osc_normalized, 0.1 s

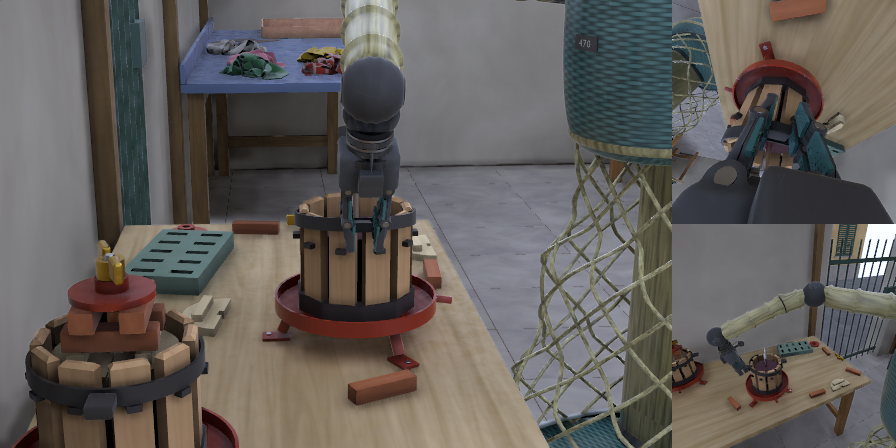R 781 235 938, -12 -32 -94, 93 -37 1, 27. Base. Camera 1421 1436 1363, -42 -86 -29, -90 44 0

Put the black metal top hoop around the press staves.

[0.000, 0.002, -0.052, -0.056, 0.027, -0.001, 0.99, 0.000, 0.000, 0.000]
